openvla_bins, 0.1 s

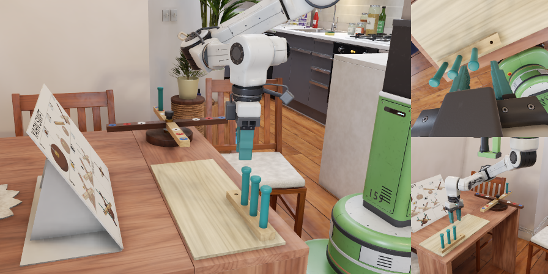R 89 32 930, -2 94 33, -4 -33 94, 39. Base. Camera 485, 2 -95 -32

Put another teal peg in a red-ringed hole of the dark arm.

128 129 127 128 128 128 107 128 128 128
